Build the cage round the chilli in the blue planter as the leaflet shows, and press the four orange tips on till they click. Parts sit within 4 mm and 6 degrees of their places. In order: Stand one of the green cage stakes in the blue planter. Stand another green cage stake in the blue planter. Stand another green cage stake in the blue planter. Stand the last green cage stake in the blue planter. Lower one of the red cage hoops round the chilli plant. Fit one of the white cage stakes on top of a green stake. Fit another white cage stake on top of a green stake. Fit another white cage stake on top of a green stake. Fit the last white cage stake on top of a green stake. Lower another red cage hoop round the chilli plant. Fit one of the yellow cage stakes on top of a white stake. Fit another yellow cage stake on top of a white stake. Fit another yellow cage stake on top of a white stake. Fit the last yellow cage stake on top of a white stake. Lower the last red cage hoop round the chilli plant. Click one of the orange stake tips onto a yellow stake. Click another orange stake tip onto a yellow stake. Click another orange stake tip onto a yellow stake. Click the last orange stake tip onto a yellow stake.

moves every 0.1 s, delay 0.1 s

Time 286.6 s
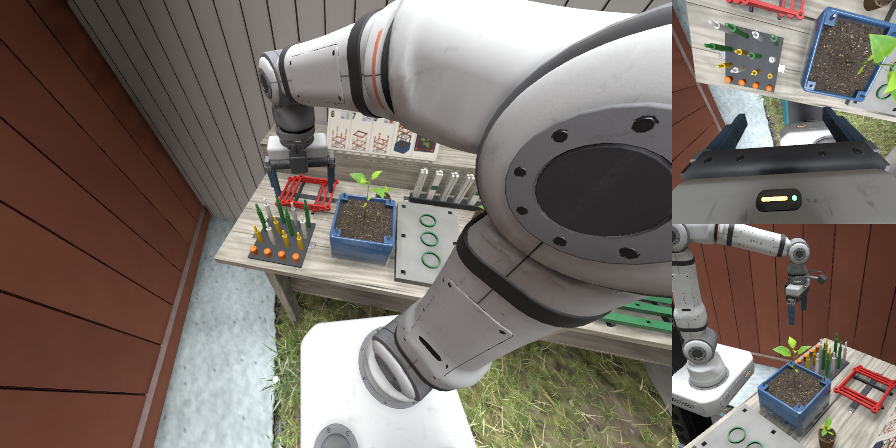C551 R483590346500600501600500509110e533514270 E494551

hold
E506500
E520501
E542502
E568503
E594505
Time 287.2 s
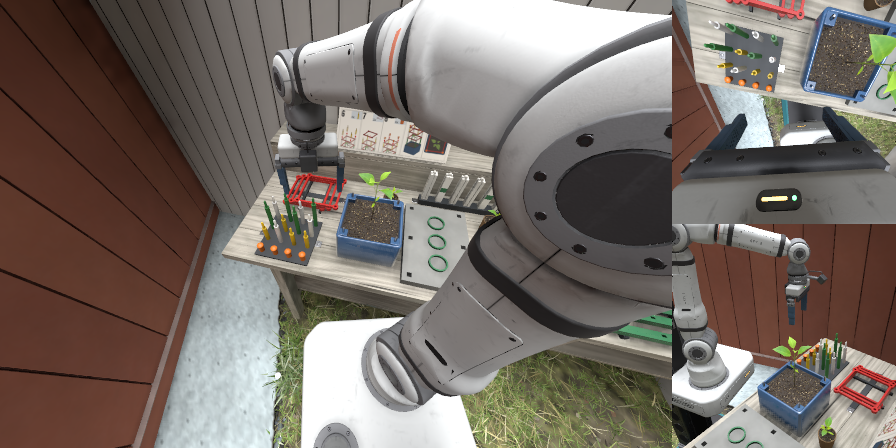C551 R491590347500600501600500503110e536514268 E498551

E617506
E638507
E655507
E668508
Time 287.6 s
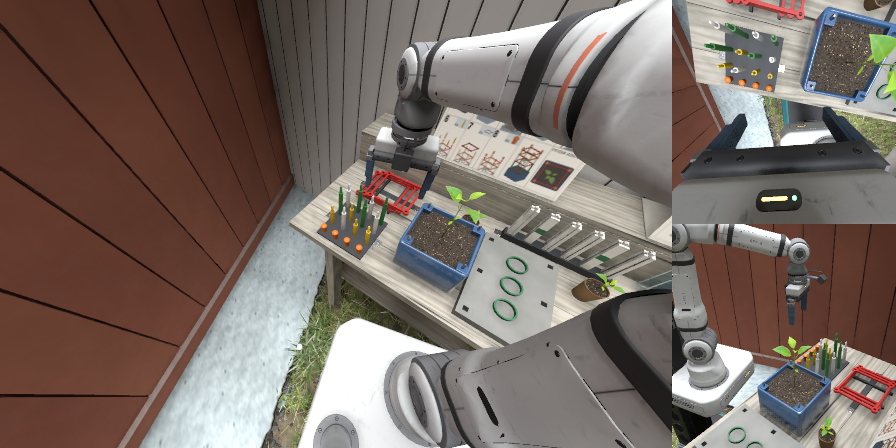C552 R543590340500600501591500459110e548513249 E524553

E677508
E681509
E681509
E675509
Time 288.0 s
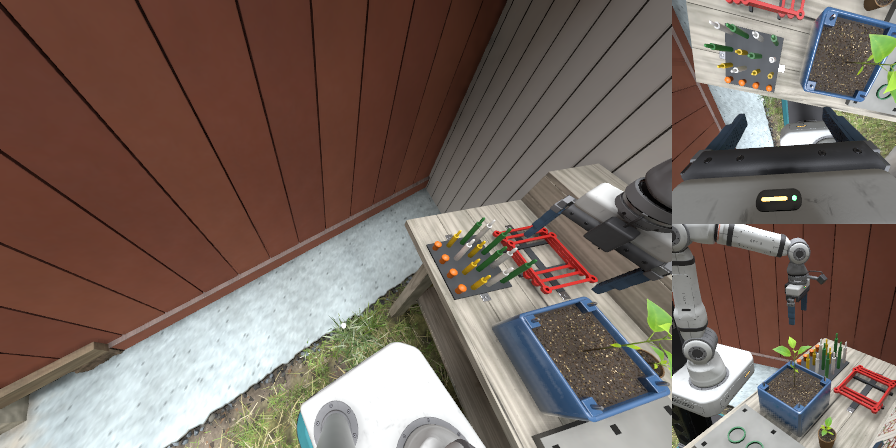C554 R605589284501600500539500408110e548513212 E566555

E665508
E651507
E632506
E611505
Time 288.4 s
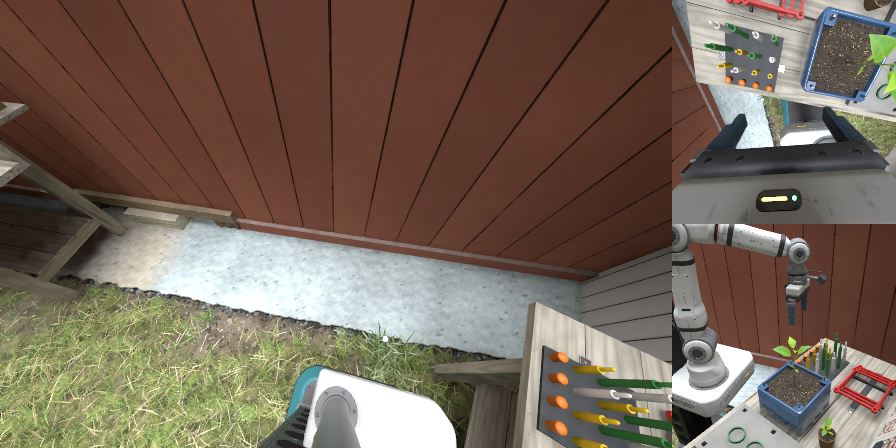C556 R614588201501600500469500405110e524512186 E608557

E586504
E560503
hold
hold
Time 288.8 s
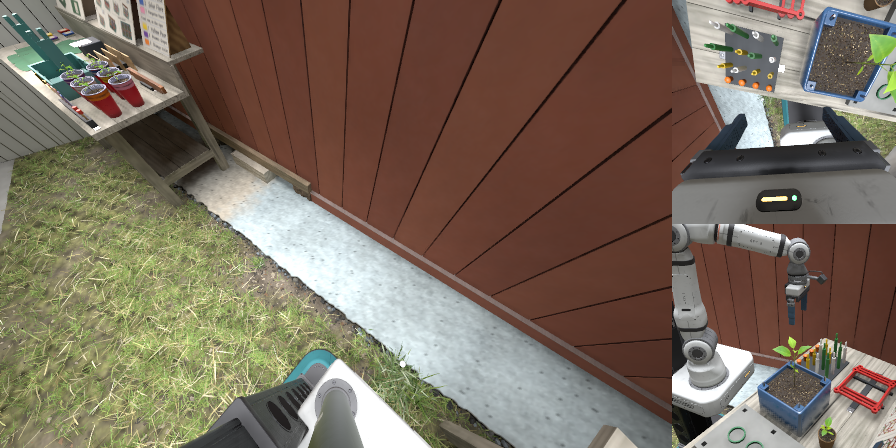C557 R591588158501600500433500426110e503512181 E632558

hold
hold
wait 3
R500499500
R500494500e500494500
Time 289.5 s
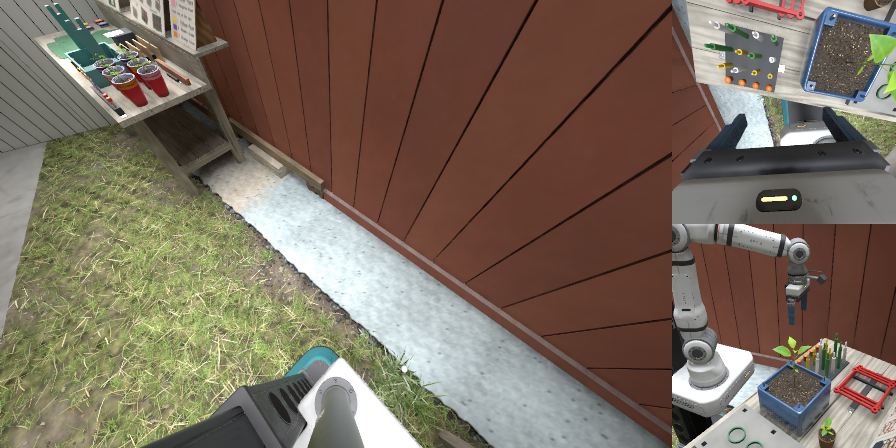C558 R587588154501600500429500430110e500512181 E635558

R500486500e500486500
R500478500e500480500
R500474500e499479500
R500475500e499479500
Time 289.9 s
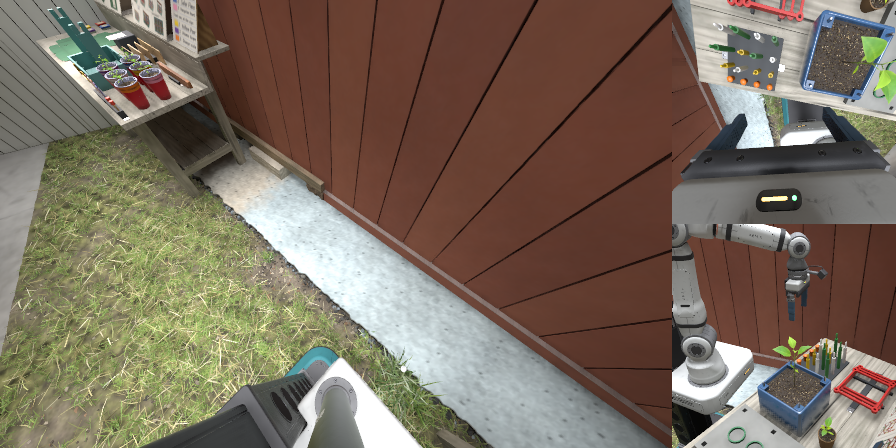C558 R588587154501600500429500430110e500512181 E635558

R499478500e500479500
R500480500e500479500
R500480500e500479500
R500484500e501479500
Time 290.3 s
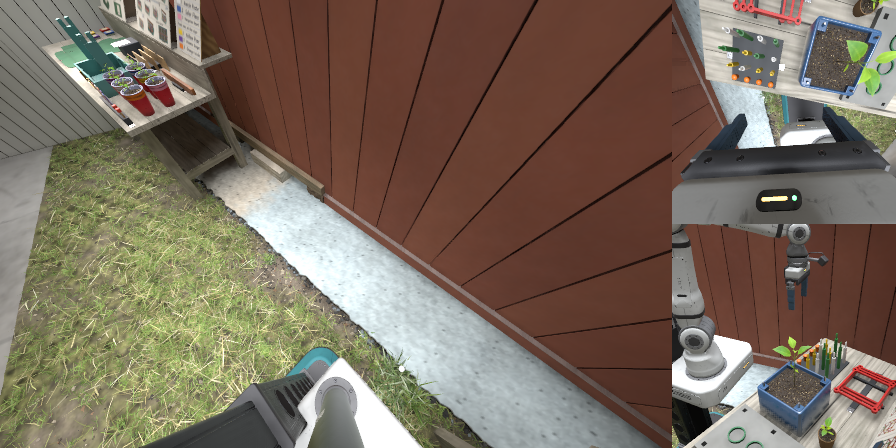C558 R587586154501600500429500430110e500512181 E635558

R500491500e501484500
hold
hold
hold
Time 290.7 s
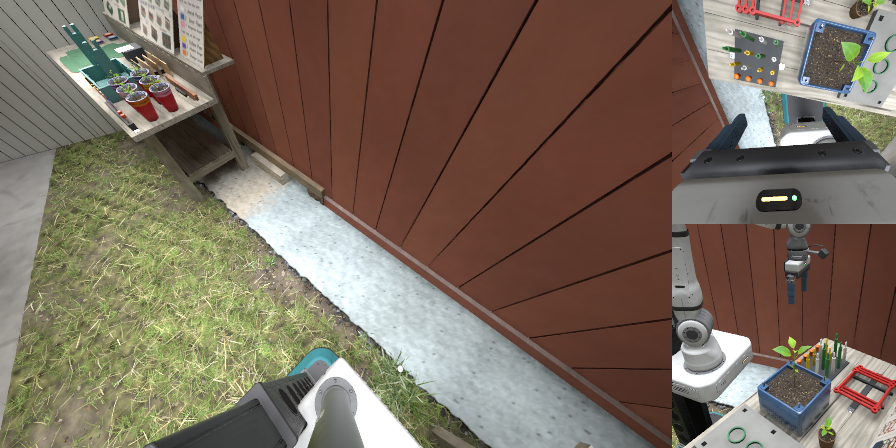C558 R587589154501600500429500430110e500512181 E635558

hold
hold
B497500495
B490500485
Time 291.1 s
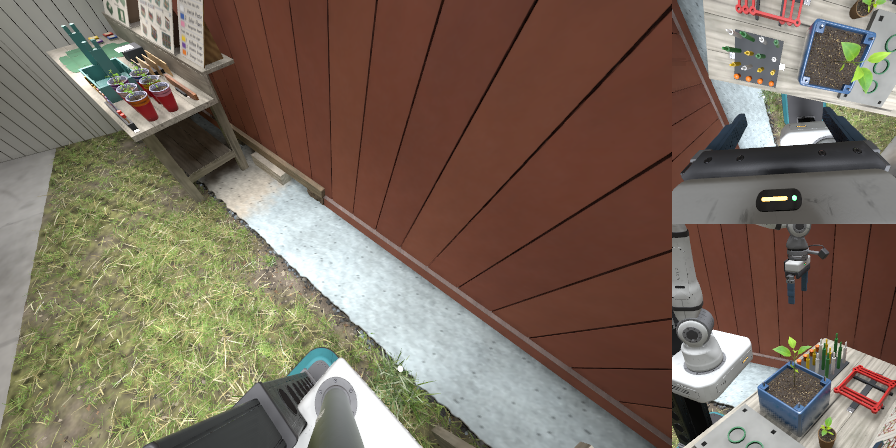C558 R587588154501600500429500430110e500512181 E635558

B482501468
R498499501 B473501450
B465501435
R499500500 B460502419
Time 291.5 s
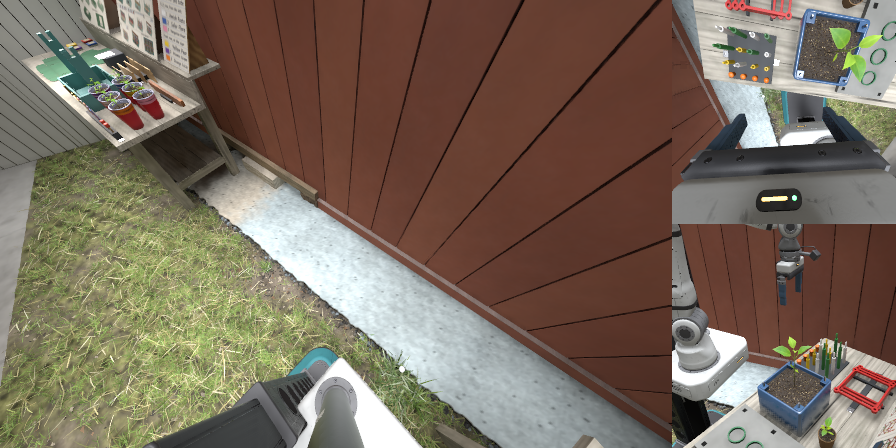C557 R587588154501600500429500430110e501512180 E635558

B455503406
R499500498 B452504394
B451505390
B453504392
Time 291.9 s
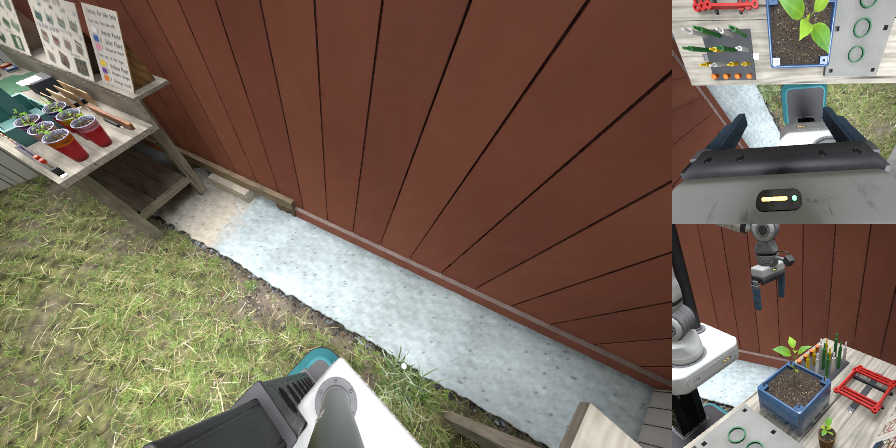C558 R587588153501600500429500430110e502512179 E635558

B457505397
R501500499 B462507407
B470507421
B479507439
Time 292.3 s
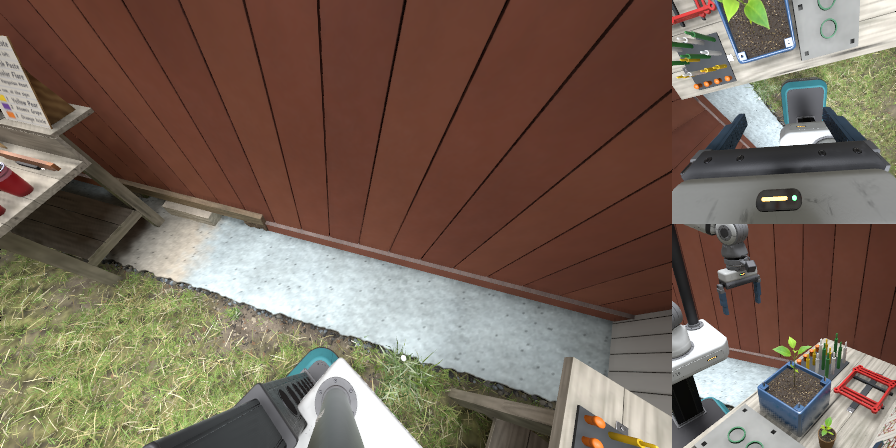C558 R587588153501600499429500430110e502511179 E635558

R501501496 B485511468
R502499507 B493511493
B495511509
R501501497 B489511522
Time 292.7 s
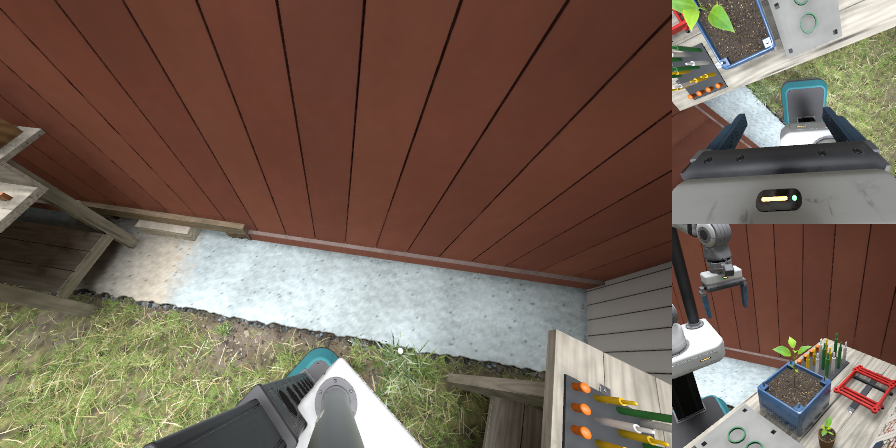C558 R588588154501600499429500430110e500512180 E635558

B482510539
R498499504 B475509561
R500500501 B468508583
R501500502 B463506602
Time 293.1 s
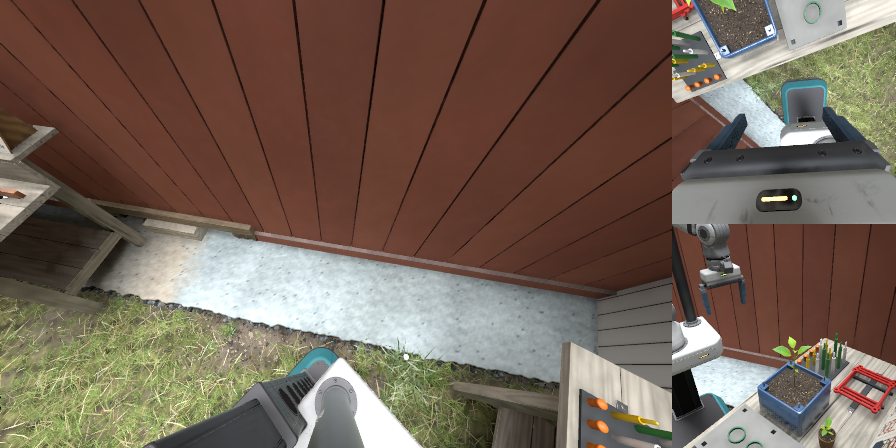C557 R587588154501600500429500430110e501512180 E635558

B459505617
R499499501500499500500 B457504627
B456502636
R500500501 B455500638
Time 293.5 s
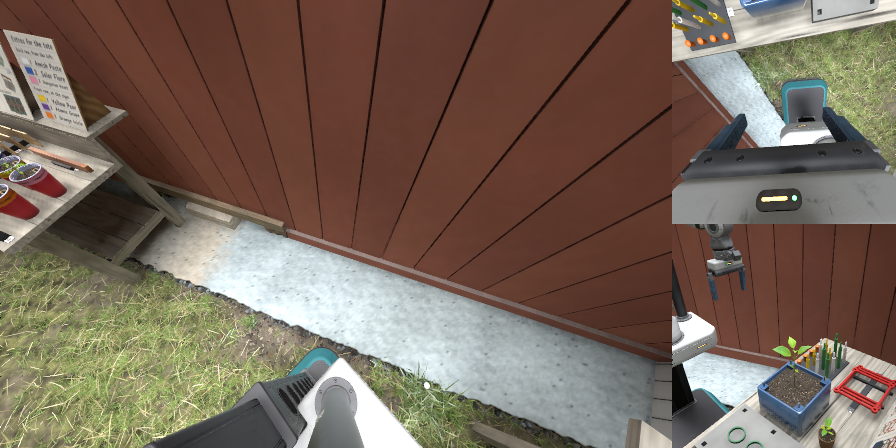C558 R588588154500600500429500429110e501512179 E635558

B457500636
B461499631
B463495616
B469496598
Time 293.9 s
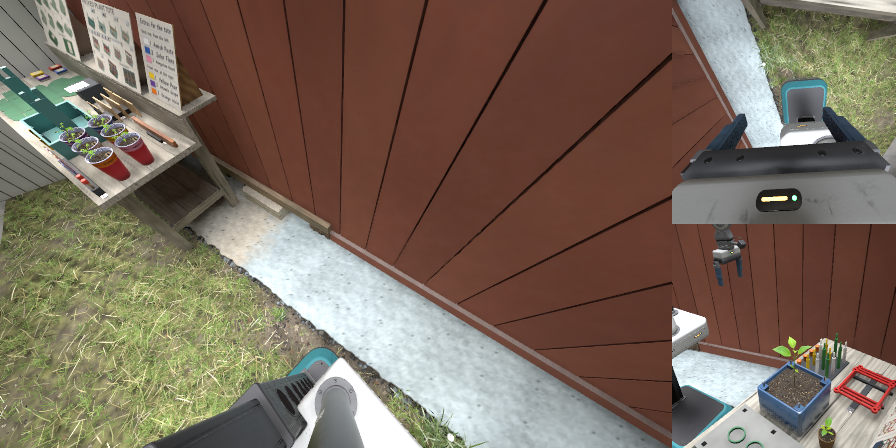C558 R588589155500600500430499429110e501512178 E635558

R501500498 B477498585
R507504499 B481493558
R494498496 B486492535
R497498498500501499500
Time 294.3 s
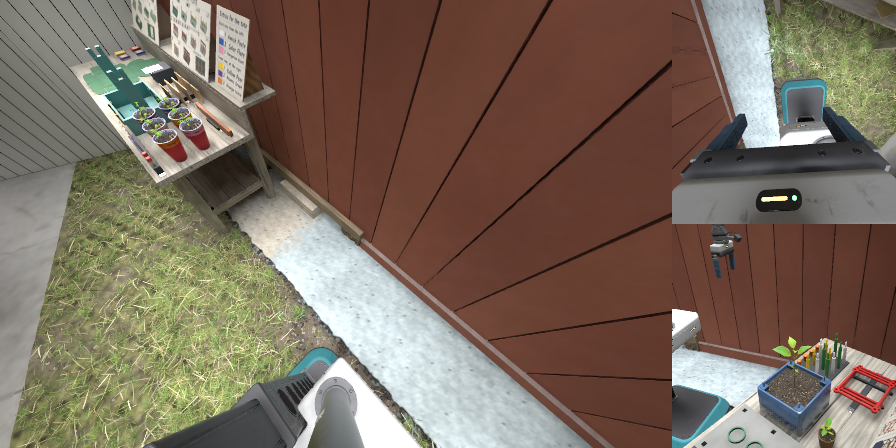C558 R588588154501600499429500429110e502512180 E635558

R506503499
hold
hold
hold
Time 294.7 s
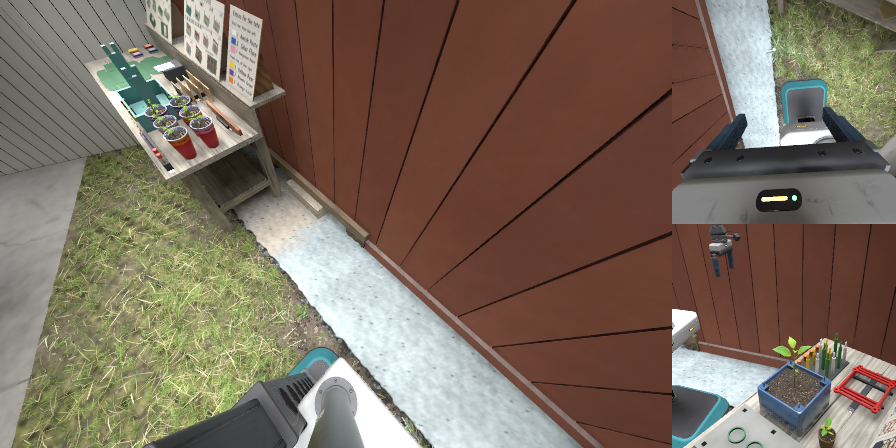C558 R588588154501600499429500430110e501512181 E635558

R501501499
hold
hold
hold
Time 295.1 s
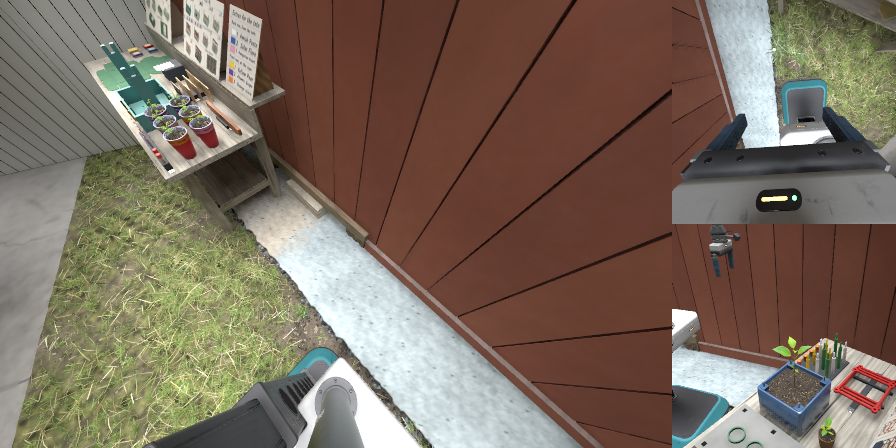C558 R587588154501600499429500430110e500512181 E635558

hold
B500500500
E494500
E479499
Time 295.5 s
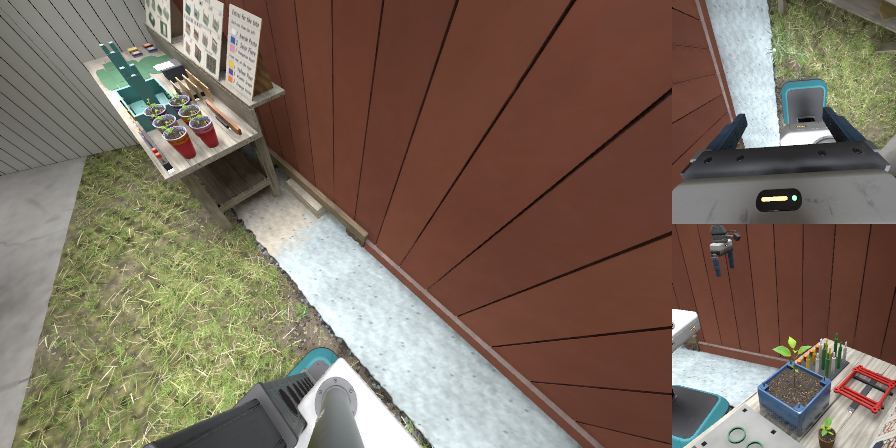C558 R587588154501600499429500430110e500512181 E635558

E457497
E433495
E408494
E385493
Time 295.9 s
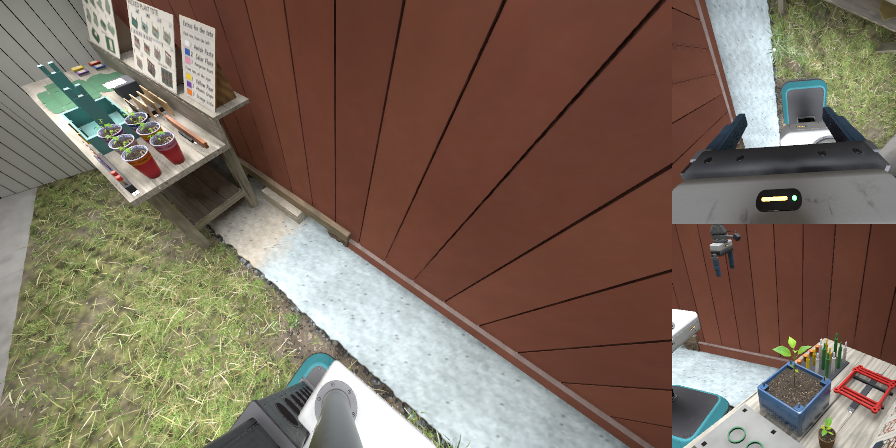C557 R601588171501600500443500418110e510512181 E624557

E365491
E348490
E334489
E324489
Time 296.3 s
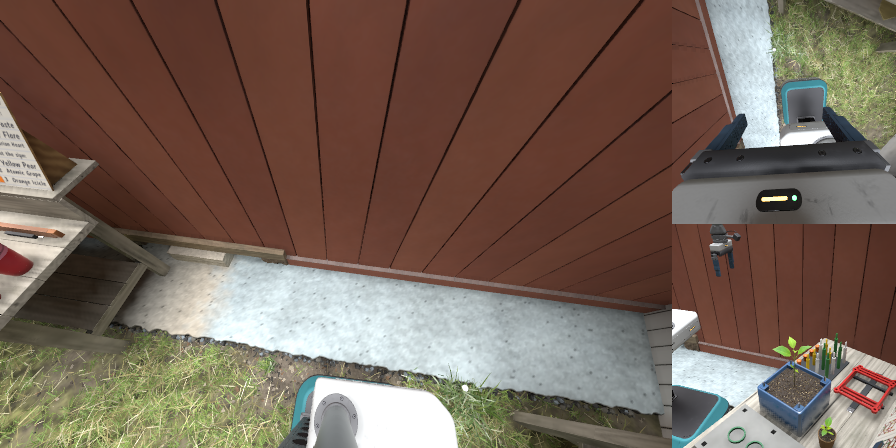C555 R617589235501600500498500400110e536513194 E591555

E317488
E315488
E318488
E324489
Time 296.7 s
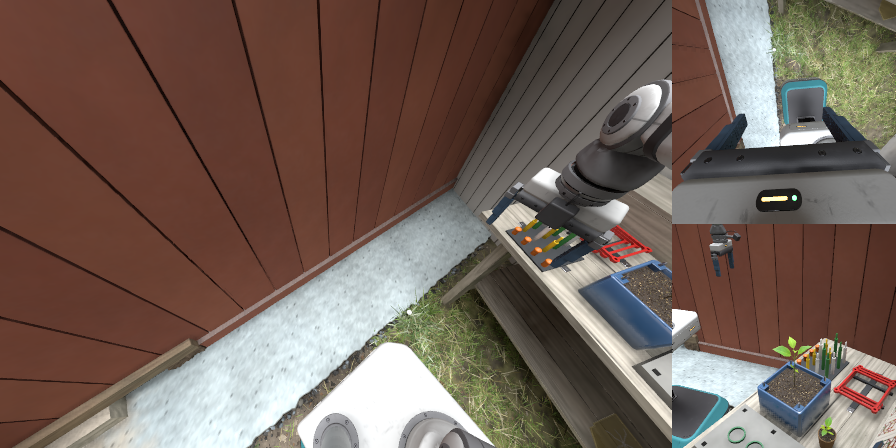C552 R581590316501600501569500427110e552514229 E546552

E335489
E349490
E366491
E387493
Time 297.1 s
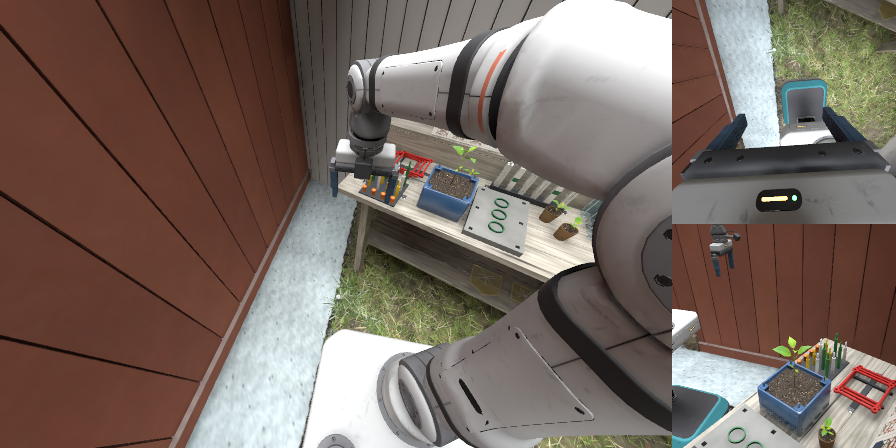C549 R507591347500600501599500489110e540514262 E506550

E410494
E436496
E462497
hold
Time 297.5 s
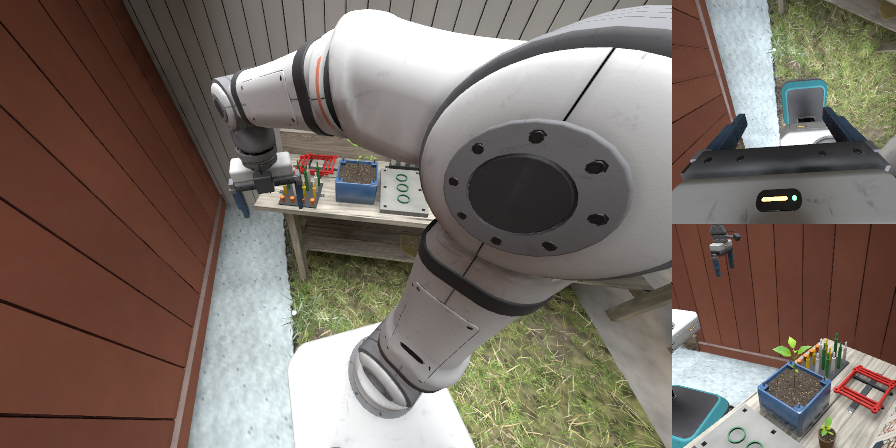C548 R463591341500600501596500527110e526515275 E484548

hold
hold
hold
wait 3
B503500500
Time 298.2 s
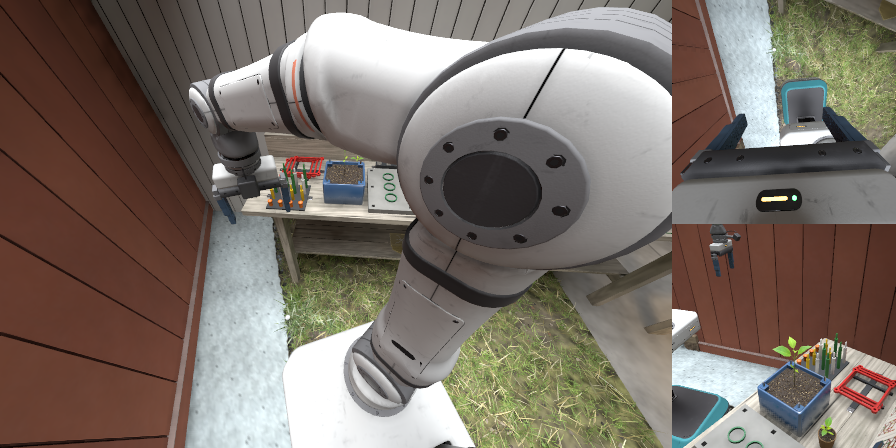C547 R458591339500600501595500530110e524515275 E482548

B508500499
B515500499
B521500498
B527500498
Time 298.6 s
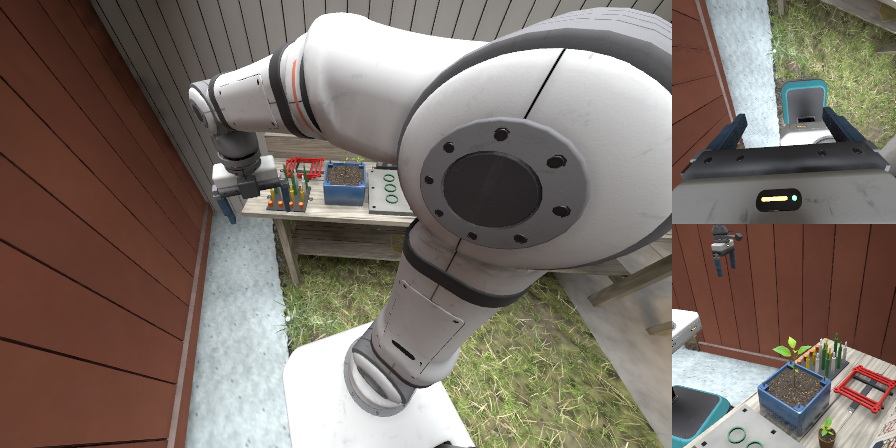C547 R458591339500600501595500530110e524515276 E482548

B533500497
B538500497
B543500497
B547500497
